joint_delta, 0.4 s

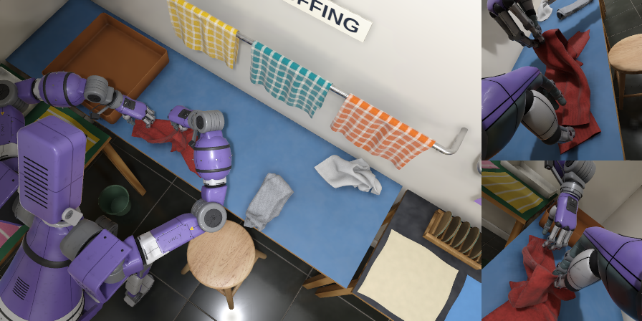R joints 115 30 -50 79 104 -86 -43, 581 -50 891, -1 17 -99, -1 99 17, 0, tips 12 37 125, 21 49 125, 4 54 127, -12 47 122. L joints 133 54 -89 110 98 -57 -6, 531 104 826, -1 0 -100, -47 88 0, 40, tips 15 -20 124, 21 -74 126, 4 -74 125, -12 -75 122. Torso joints 218. Base. Camera 210 -554 2126, 30 19 -93, 57 -82 1

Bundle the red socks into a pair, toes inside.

R489520485493510512467500t508543477i497477489m501485492r500501500 L479503491505478522499501t499500500i501500499m500500500r500500500 B500500500
